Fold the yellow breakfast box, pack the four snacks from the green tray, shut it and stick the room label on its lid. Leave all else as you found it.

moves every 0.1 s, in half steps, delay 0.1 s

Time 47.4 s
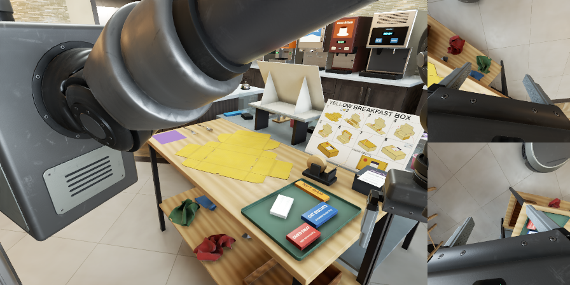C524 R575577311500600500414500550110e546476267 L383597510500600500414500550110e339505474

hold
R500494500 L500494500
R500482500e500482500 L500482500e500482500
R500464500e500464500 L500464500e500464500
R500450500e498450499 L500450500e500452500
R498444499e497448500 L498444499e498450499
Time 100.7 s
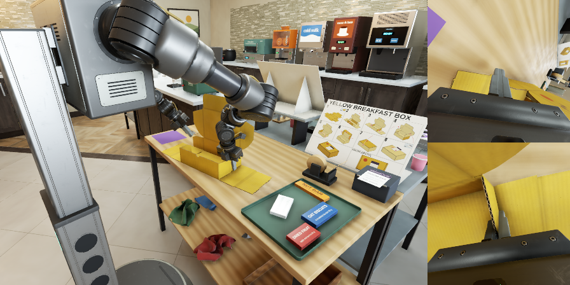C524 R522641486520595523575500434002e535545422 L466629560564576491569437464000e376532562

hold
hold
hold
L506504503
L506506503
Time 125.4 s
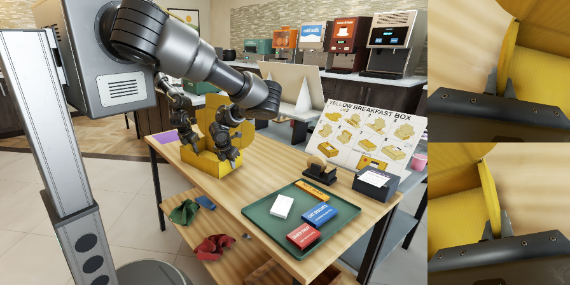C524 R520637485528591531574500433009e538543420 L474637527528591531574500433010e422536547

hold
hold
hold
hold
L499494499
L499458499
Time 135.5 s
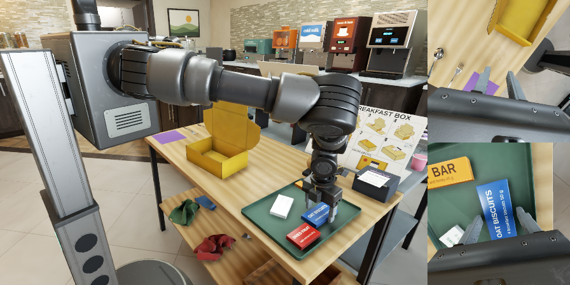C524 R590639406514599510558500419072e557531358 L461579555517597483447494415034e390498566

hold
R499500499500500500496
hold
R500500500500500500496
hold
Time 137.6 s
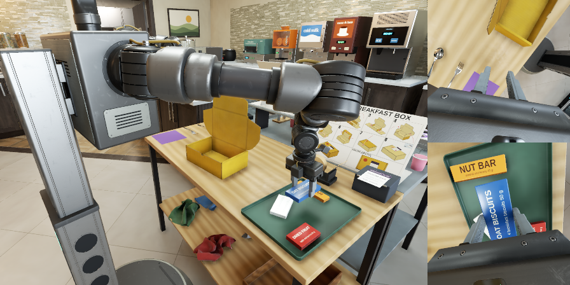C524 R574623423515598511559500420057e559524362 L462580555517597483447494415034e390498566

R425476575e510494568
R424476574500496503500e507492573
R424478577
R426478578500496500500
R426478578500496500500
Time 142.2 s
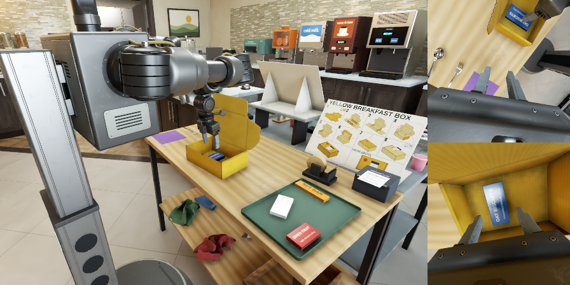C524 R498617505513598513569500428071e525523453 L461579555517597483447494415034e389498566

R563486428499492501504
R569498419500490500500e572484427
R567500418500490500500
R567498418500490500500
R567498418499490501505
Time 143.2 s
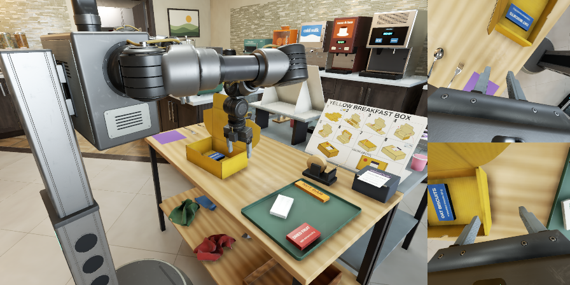C524 R530613466510598514580500441086e556519409 L461579555517597483447494415034e389498566

R560506414500490500500
R557508414500490500500
R554512411500490500500
R551516408499490501500
R549516408499492501500
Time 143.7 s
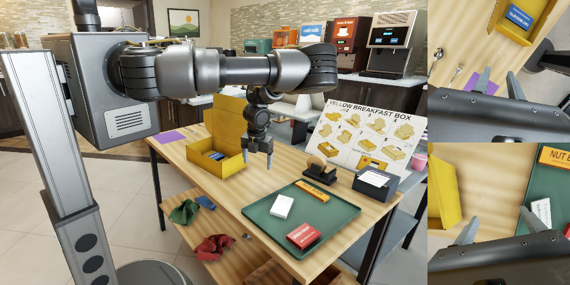C524 R545616444509598515585500448086e561519382 L461579555517597483447494415034e389498566

R550518407500492500500e496502391
R550518407501490499500
R550516407500490500500
R546516411500490500500
R528510444
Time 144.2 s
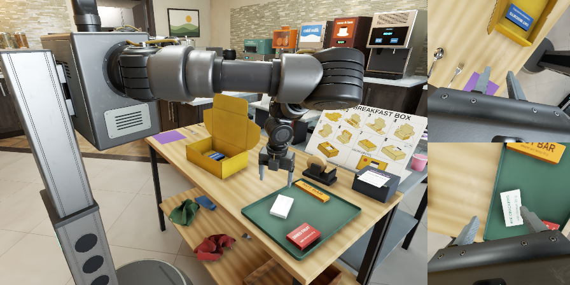C524 R557620421507598516589500455086e558520356 L461579555517597483447494415034e389498566

hold
R501500499
R500500503
hold
R501514501499502499496
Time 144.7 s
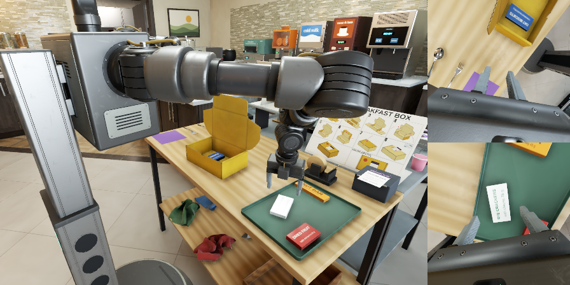C524 R560621417508598516590500457086e557521353 L461580555517597483447494415034e389498566

R503540503499506499500
R504558507499510501500
R504562510500510500496
R503554508500508500500
R500542503500504500496
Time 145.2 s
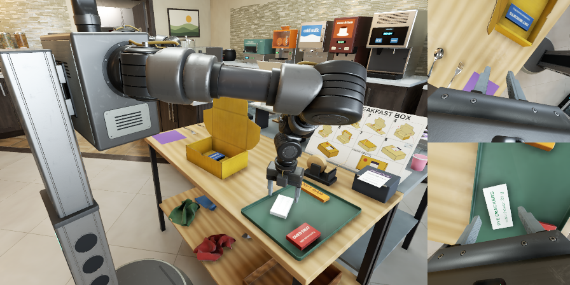C524 R561632418508599514587500452078e558528358 L462580555517597483447494415034e390498566

R500532500e502512516
R500526500501500499496
R500520500
hold
R500502500500500500500
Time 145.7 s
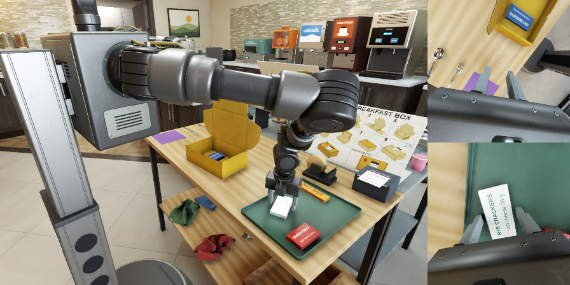C524 R561640418509599515587500451070e558530361 L461579555517597483447494415034e390498566

hold
R500500500500500500496
hold
R500500500500500500496
hold
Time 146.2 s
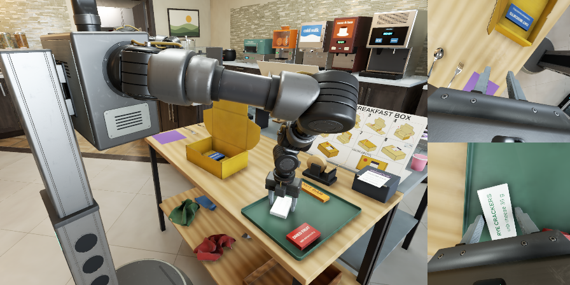C524 R561640418509599515587500451062e558530361 L461579555517597483447494415034e390498566

R500498500500500500496
hold
R500500500500500500496
hold
R500500500500500500496
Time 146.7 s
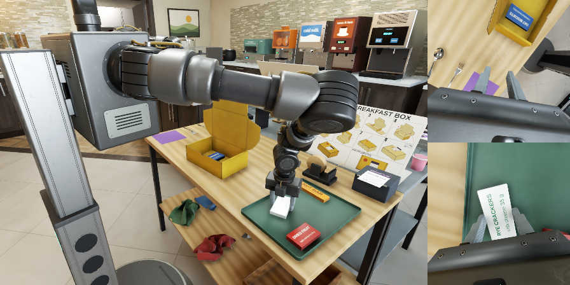C524 R561640418509599515587500451055e558530361 L461579555517597483447494415034e390498566

hold
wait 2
R499462504500500500506
R496426510
R484418532500504500500
R466438553500506500500
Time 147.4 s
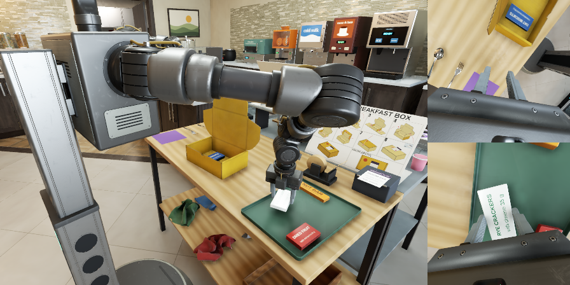C524 R560629420509598515586500450054e558525360 L462579554517597483447494415034e390498566

R457454575500508500500
R453464585499508501500e512482592
R453468590500510500500e510482600
R451468589500510500500e504482603
R450468585500510500500e497486602
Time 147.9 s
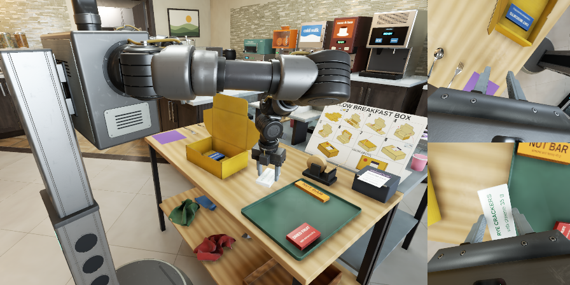C524 R548619441510598514582500443054e561521381 L462580555517597483447494415034e390498566

R447470585500508500500e493484603
R446478586500508500500
R443484586500508500500
R441488585500510500500
R438494582500510500500
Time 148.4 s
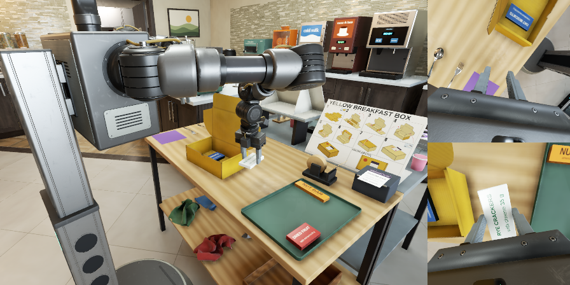C524 R535614462511598513577500437054e556519408 L462579555517597483447494415034e390498566

R437500581500510500500
R434504581500510500500
R434506581500508500500e449504597
R433504582500508500500
R434504581501510499500
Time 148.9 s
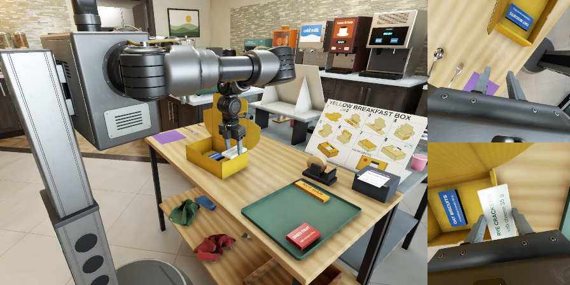C524 R519615483512599512572500431054e545520432 L461580555517597483447494415034e390498566

R435504577501510499500
R459504549
R485500519
R500500500501500501500
hold
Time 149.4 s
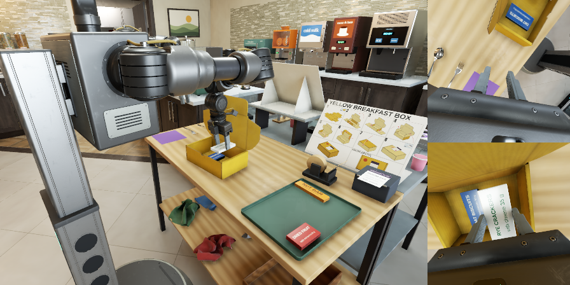C524 R510615493513598512569500427054e536522443 L461579555517597483447494415034e390498566

hold
hold
R500530503
R501560501
R503578500
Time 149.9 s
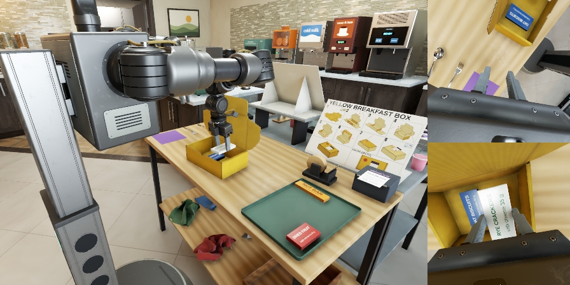C524 R510621494513599512569500427054e536526443 L461579555517597483447494415034e389498566

R503574503
R501570501
R499560501
R500546500
R501534499500500500514
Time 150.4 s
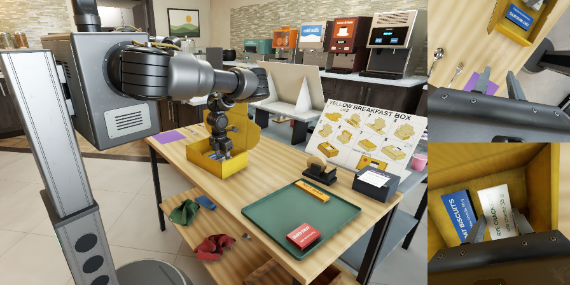C524 R510637494513598512569500427054e533538444 L461579555517597483447494415034e390498566

R501518499
hold
hold
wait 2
R499458499e508468500
R498418496e517436500
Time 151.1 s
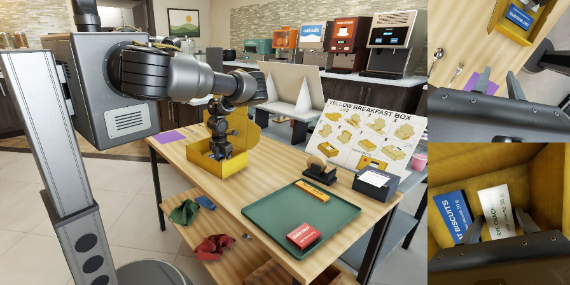C524 R510637494512599512569500427068e533538443 L461579555517597483447494415034e390498566

R500394492
R502402486500498500500
R514420474500492500500
R529442458500484500500
R545468441499474501500
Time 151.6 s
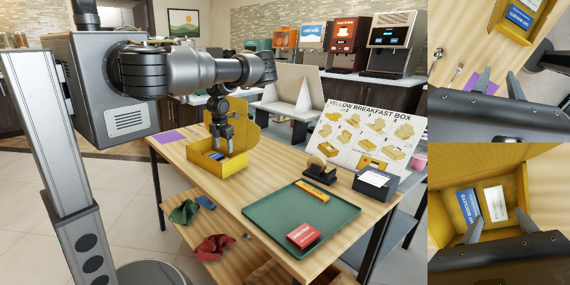C524 R513615489512598513573500431068e540522438 L461580555517597483447494415034e390498566

R556486429499468501500
R562498424500464500500
R562498424500462500497
R562500423500462500500e547486398
R565500426499464499500
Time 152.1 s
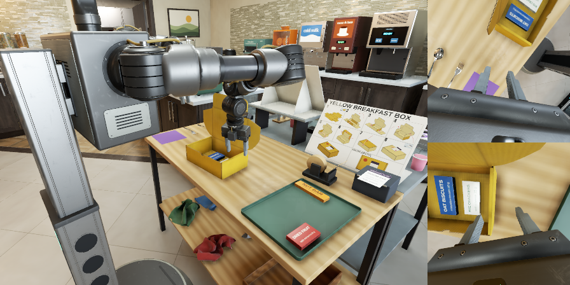C524 R528614470507598516590500457065e554518415 L461579555517597483447494415034e390498566

R568500432500464500500
R571502437499464501500
R576506446499464501500
R581508453500462500500
R585510460500462500500
